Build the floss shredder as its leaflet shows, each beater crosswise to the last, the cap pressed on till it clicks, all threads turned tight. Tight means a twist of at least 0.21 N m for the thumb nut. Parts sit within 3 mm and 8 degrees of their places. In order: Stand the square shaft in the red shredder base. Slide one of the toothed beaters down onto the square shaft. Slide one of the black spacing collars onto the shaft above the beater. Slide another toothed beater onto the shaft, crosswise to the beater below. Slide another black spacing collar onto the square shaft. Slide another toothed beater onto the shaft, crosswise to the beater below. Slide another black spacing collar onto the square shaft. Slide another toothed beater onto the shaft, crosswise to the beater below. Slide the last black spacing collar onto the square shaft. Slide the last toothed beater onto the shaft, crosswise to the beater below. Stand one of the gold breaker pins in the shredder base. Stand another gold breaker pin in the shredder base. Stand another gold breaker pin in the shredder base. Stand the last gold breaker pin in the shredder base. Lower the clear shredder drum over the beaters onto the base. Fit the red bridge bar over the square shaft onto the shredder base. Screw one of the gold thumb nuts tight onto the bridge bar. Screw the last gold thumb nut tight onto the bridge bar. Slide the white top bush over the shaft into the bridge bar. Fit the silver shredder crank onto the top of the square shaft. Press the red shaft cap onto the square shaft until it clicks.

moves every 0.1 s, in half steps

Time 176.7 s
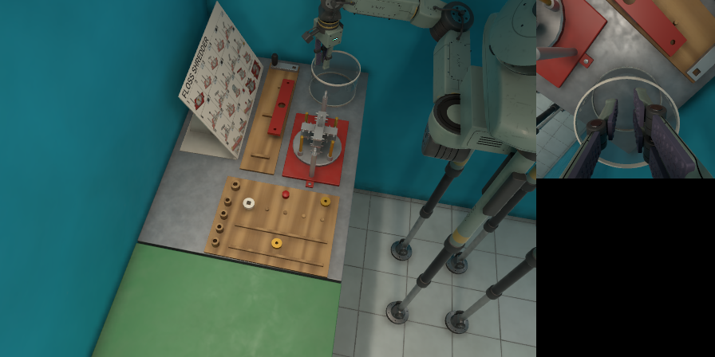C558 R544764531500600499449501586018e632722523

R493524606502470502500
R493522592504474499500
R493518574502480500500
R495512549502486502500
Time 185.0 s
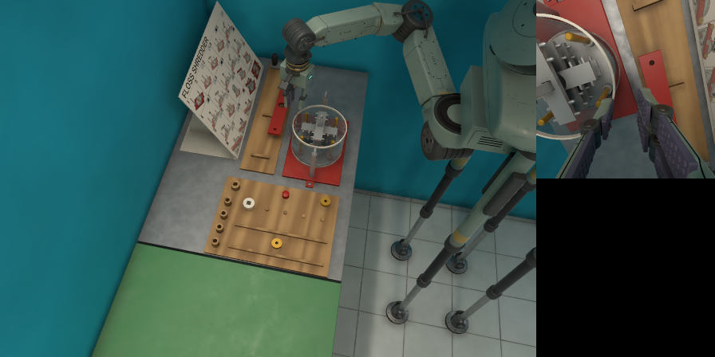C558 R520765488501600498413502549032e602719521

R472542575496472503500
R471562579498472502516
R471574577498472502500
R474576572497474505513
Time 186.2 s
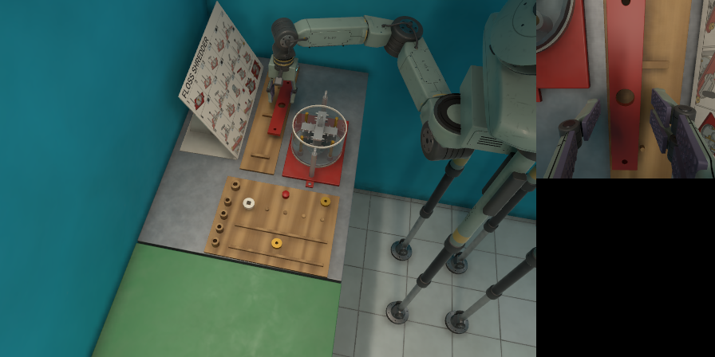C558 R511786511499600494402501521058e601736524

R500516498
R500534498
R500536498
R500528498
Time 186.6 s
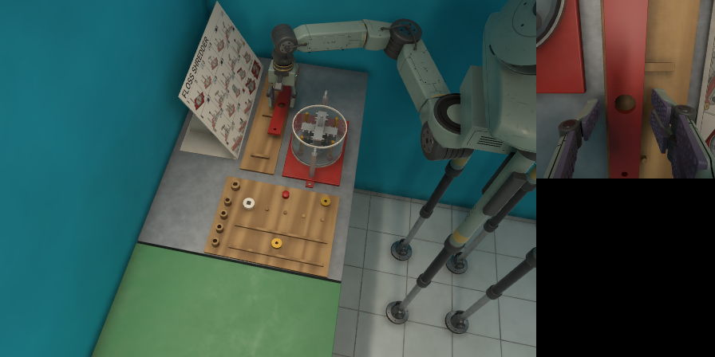C558 R511792511499600494402501521058e601738525

R500516498
R500512500
R500506500
hold
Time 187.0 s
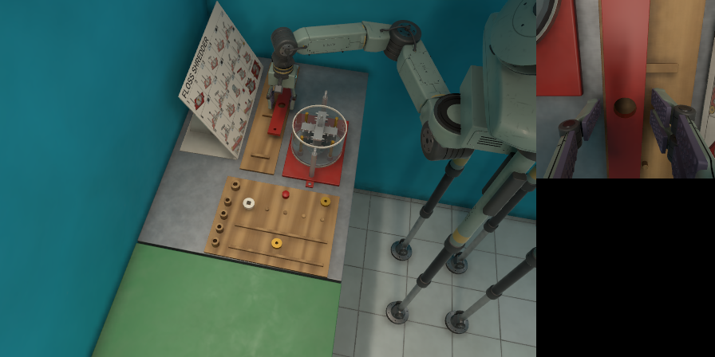C558 R511794511499600494402501521058e601740525

hold
R500500500500500500476
hold
hold
hold
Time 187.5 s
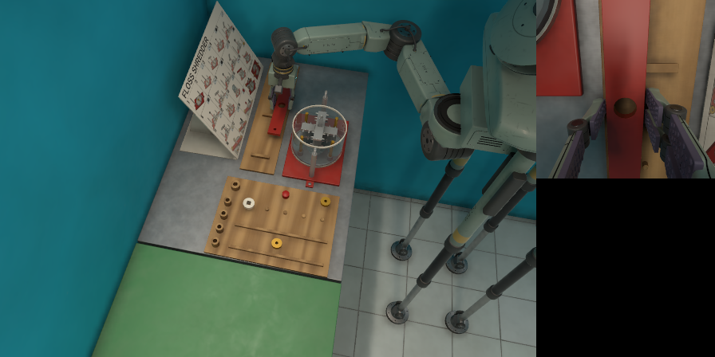C558 R511794511499600494402501521042e601740525

hold
hold
hold
hold
R500480498
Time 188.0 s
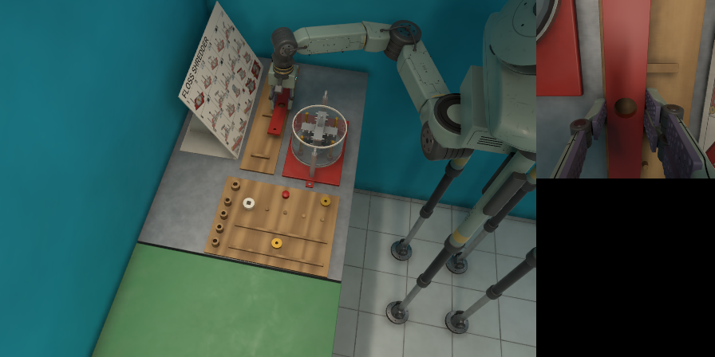C558 R511794511499600494402501521042e601740525

R501458496
R506430489
R515412480
R522402471502500500500
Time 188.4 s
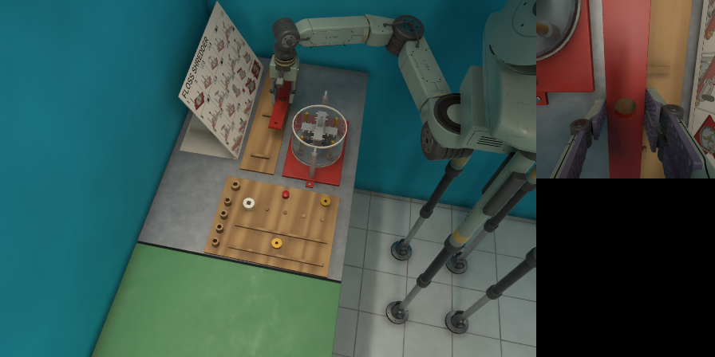C558 R512782509499600494402500521042e602733524

R527406462
R528422457
R532436453502500500500
R540448444
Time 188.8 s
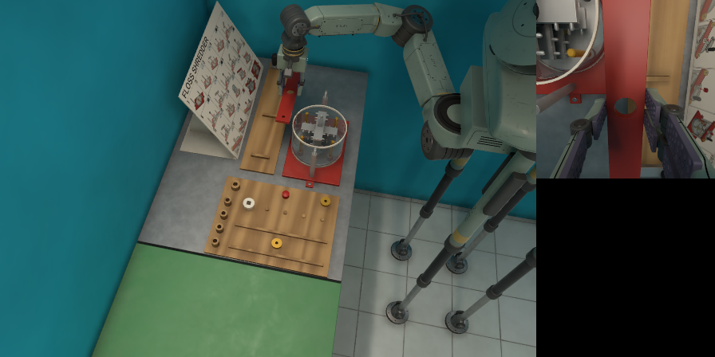C558 R518766500499600496402500521042e604724523

R548452430502500498500
R554452423502500498500
R553452421502500500500
R553452421502498500500
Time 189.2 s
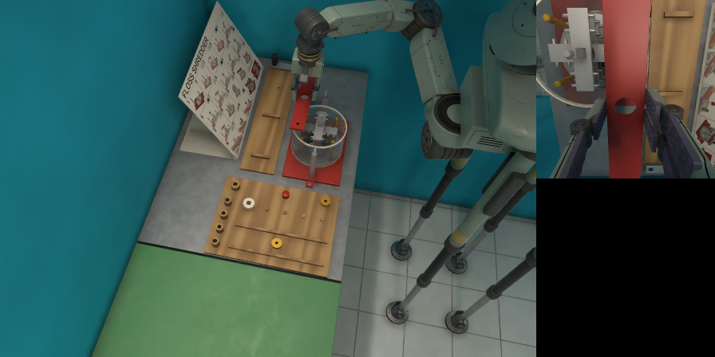C558 R528756485499600498402500521042e609717522

R552456424502498498500
R545472435502500498500
R535492448502500498500
R520518469
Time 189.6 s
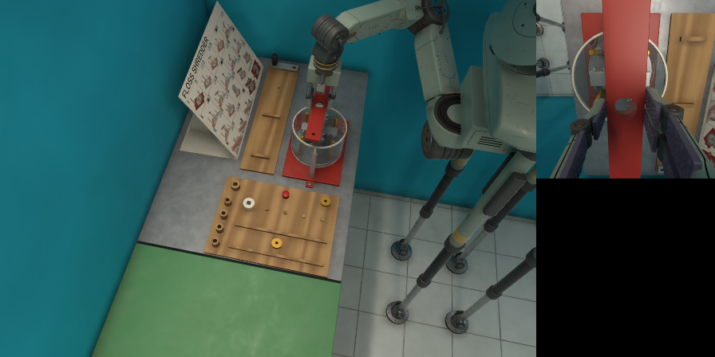C558 R538750472500600500402500520042e611712520

R510536484
R501530496
hold
R500498500
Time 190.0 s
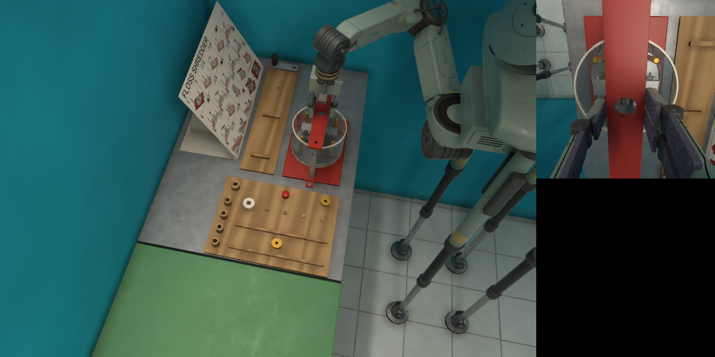C558 R539755470500600500402500520042e611714520

hold
R500500500
R500508500
R500516502500500502500
R500520502
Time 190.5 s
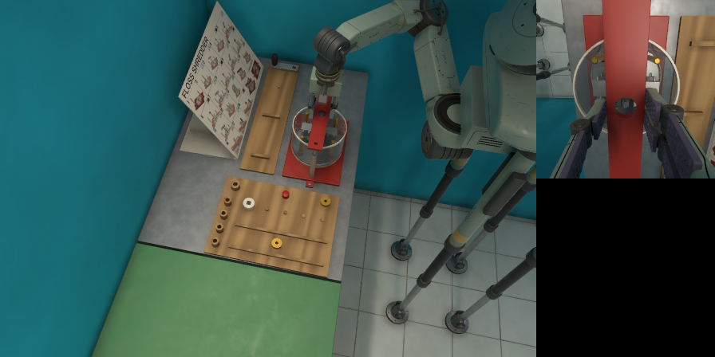C558 R539757470500600500402500520042e611715521

R500518502
R500518500
R500518500
R500524500
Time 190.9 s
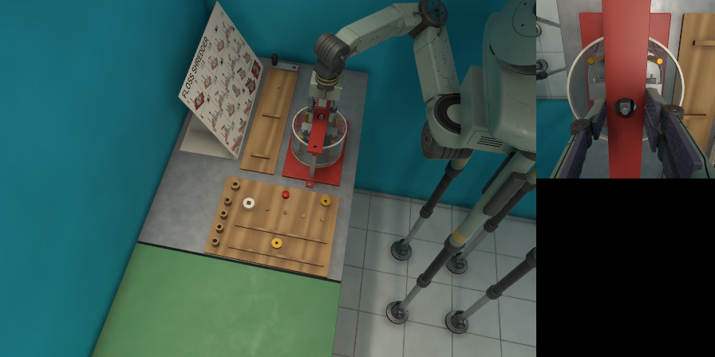C558 R539761470500600500402500520042e611717522

R500528500
R500524500
R500516500
R502508500
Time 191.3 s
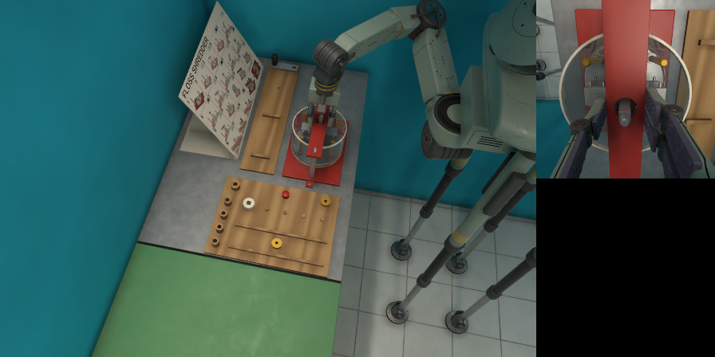C558 R539767470500600500402500520042e611719522

hold
hold
hold
R500500500500500500510
R500500500500500500508
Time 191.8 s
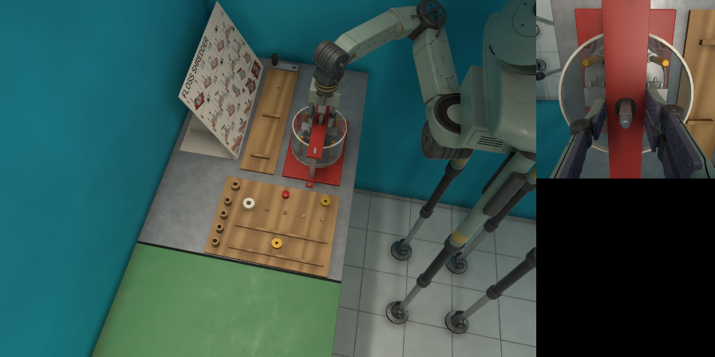C558 R539767470500600500402500520042e611719522

hold
hold
R500482500
R500450500
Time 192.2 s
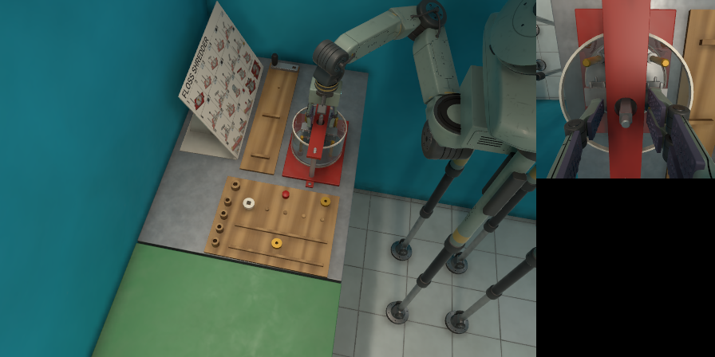C558 R539766470499600500402499520050e611719522

R499430496
R501428490500498500500
R503450477500492500500
R502476461500482500500
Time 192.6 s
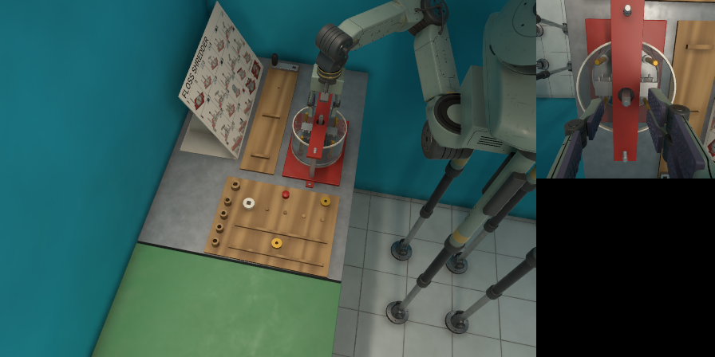C558 R539752468499600500402499518050e610713520

R504500445500472498500
R503512427500466498500e452494489
R506520414500462500497e443492484
R507522410500462500500
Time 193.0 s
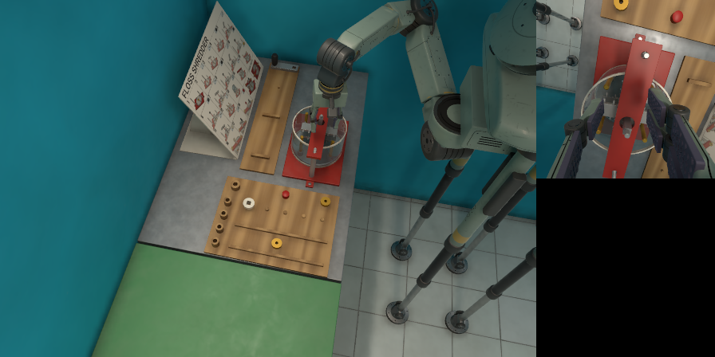C558 R540754454500600500400500495050e601711518

R508522414500464500496
R506520418498464500500
R504524431498470500500
R504532445498476500500
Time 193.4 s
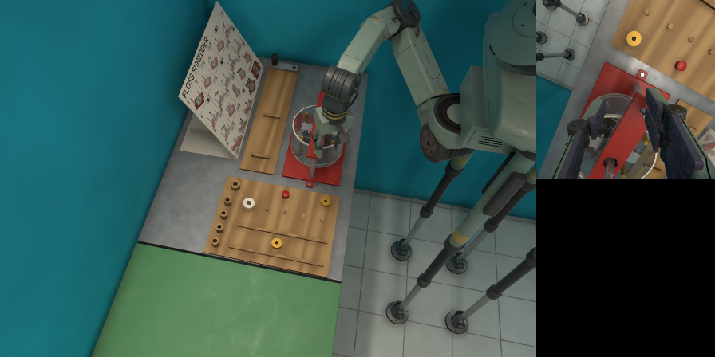C558 R541758437500600500404500471046e588711513

R503550453500480500500
R503570451500480500500
R502588445498476500500
R504594443498476500500
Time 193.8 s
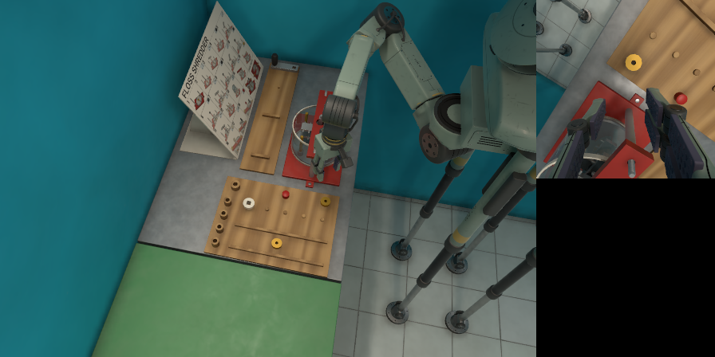C558 R542772427500600501410500457046e577715510

R505582451498478500500
R504564459498482500500
R502544471498488500500
hold
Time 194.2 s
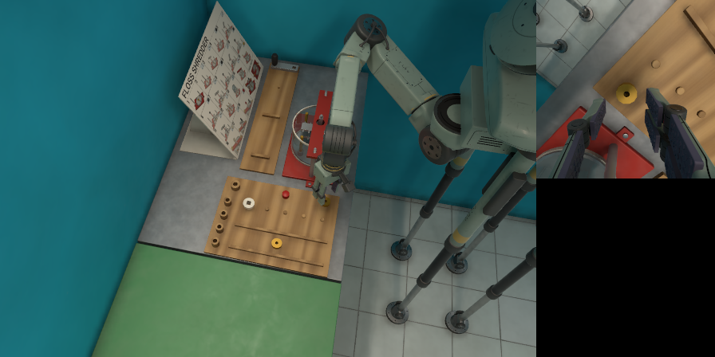C558 R542786418500600500416500445046e567720505

R500504498
hold
R500500500500500500500
R500510500
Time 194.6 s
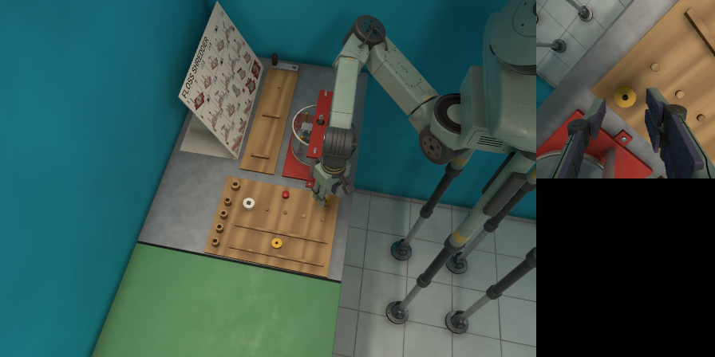C558 R542787418500600500417500445046e566720505

R500528502
R500538502
R500534500
R500524500
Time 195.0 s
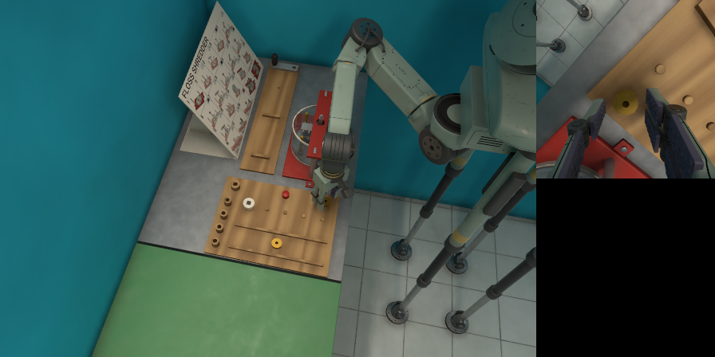C558 R542793418500600500417500445046e565723505

R500516500
hold
R500502500
hold
R500500500500500500474
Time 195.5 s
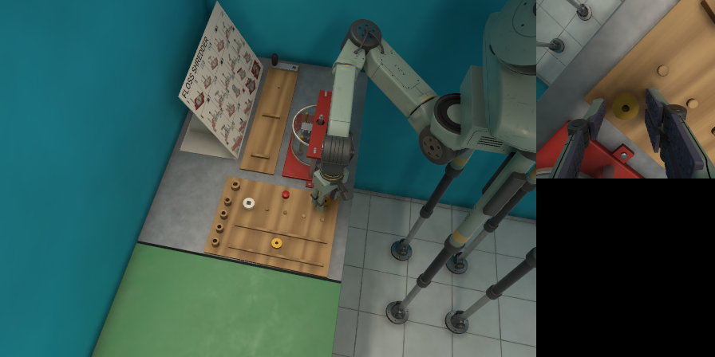C558 R542795418500600500417500445046e565723505

hold
hold
hold
hold
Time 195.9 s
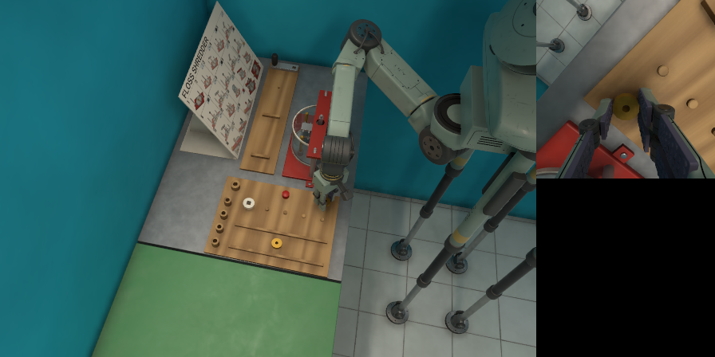C558 R542795418500600500417500445028e565724505

hold
hold
hold
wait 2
R500480500
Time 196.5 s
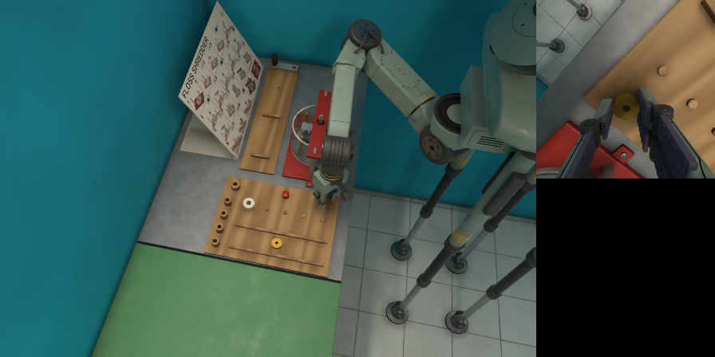C558 R542795418500600500417500445028e565723505

R500460502500498500500
R497446508500492500500
R494440515500484500500
R491430524500476500500
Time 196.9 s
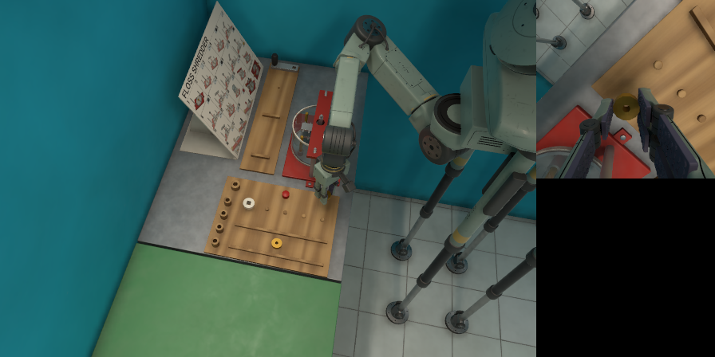C558 R542785419500600500420500440028e568720506

R488424530502468500500
R487422534502464500500
R487424534500462500500
R487434534500466500500
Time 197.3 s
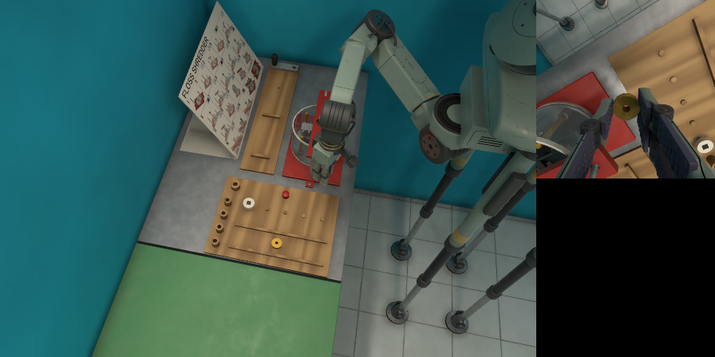C558 R539769426499600500437499422028e574719510

R488448532502470498500
R488460530502470500500
R488466528500468500500e509504505
R488470530500464500500e519492507
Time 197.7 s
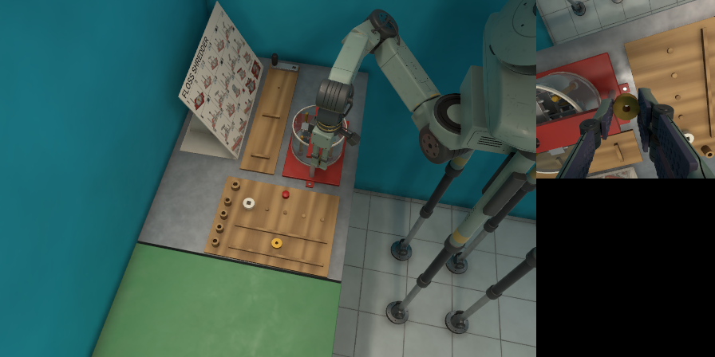C558 R537760432500600500455499410028e576720511

R488472532502462500500e523482507
R487472532500462500500e521490507
R487476532500464500500e521490507
R490486526500468500500e521486505
